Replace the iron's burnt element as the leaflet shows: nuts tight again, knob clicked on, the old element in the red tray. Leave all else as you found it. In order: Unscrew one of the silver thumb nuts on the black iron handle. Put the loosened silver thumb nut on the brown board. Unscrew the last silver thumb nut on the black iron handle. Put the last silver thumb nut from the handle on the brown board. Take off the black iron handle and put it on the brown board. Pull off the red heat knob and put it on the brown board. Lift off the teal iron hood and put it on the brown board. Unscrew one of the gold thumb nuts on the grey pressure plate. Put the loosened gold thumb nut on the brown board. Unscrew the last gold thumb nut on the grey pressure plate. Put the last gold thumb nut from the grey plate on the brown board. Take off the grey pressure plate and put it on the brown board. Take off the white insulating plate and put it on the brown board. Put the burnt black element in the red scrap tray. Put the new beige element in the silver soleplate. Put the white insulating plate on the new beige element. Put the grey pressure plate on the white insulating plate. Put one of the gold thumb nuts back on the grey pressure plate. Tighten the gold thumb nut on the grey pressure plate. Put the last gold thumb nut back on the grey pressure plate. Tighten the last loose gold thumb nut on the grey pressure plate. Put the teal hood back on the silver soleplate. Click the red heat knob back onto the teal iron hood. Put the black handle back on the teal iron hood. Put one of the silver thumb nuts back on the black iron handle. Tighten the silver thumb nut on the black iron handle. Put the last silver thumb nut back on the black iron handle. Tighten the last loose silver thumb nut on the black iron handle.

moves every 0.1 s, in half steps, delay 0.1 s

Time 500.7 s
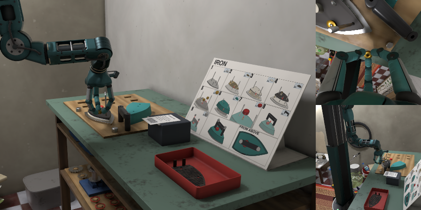C515 R448585561500600500538500407016t500484652i513508652m485508652e391526527

R505424572499490502500
R506448595499490502500
R506476605499492502500
R505518601500492500500
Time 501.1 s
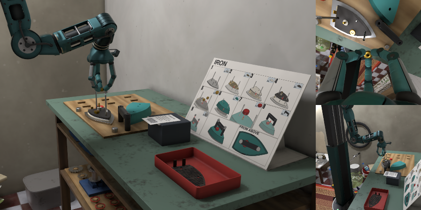C515 R449567575500600500544500410016t500484652i513508652m485508652e398525532

R506554586502492501500
R502580554502492501500
R502588525503492499500
R502582505503494499500
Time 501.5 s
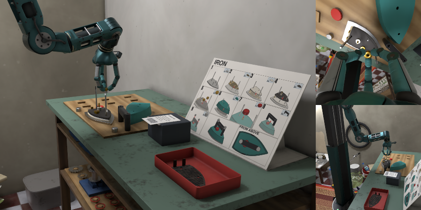C515 R450575593500600499549499413016t500484652i513508652m485508652e405523540

R501562498503496499500m519488488
R499538497m519488488
Rm519487488
Rm519487488
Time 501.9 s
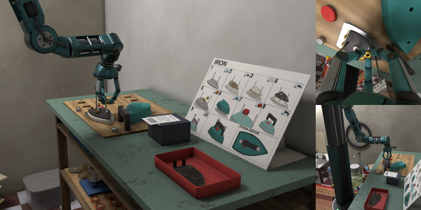C515 R450587593500600500552500415016t500484652i513508652m485508652e406522541

Rm519487488
Rm519487488
Rm519487488
Rm519487488
Rm519487488
Rm519487488
Rm519487488
Rm519487488
R502514501m519487488
R504524502m519487488
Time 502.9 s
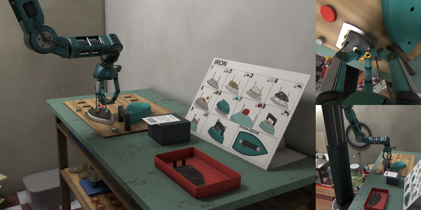C515 R450587593500600500552500415016t500484652i513508652m485508652e406522540

R504528502m519487488
R504526502m519487488
R502522501m519487488
R502518501m519487488
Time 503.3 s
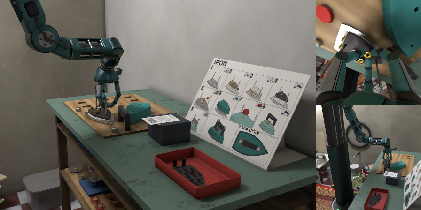C515 R451591594500600500552500415016t500484652i513508652m485508652e407522541

R500518500m519487488
R500518500m519487488
R500516500i482490489m519487488
R502512501500506500500m519487488
